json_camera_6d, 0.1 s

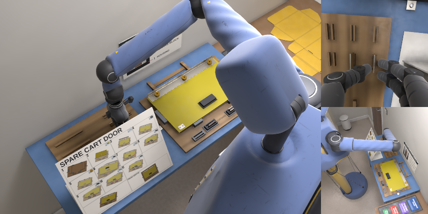R -180 90 1599, 0 58 82, 62 64 -45, 13, tips 0 -18 177, 15 17 178, -15 17 179. Base. Camera 1402, 1 -58 -81
{"arm": {"position": [-0.180, 0.090, 1.599], "rotation": [0.785, -0.507, 0.355, 0.619, 0.640, -0.455], "gripper": 0.013, "thumb": [0.000, -0.018, 0.177], "index": [0.015, 0.017, 0.178], "middle": [-0.015, 0.017, 0.179]}, "base": [0.000, 0.000, 0.000]}

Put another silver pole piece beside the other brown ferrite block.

{"arm": {"position": [-0.179, 0.096, 1.607], "rotation": [0.785, -0.506, 0.356, 0.619, 0.641, -0.454], "gripper": 0.013, "thumb": [0.000, -0.018, 0.177], "index": [0.015, 0.017, 0.178], "middle": [-0.015, 0.017, 0.179]}, "base": [0.000, 0.000, 0.000]}
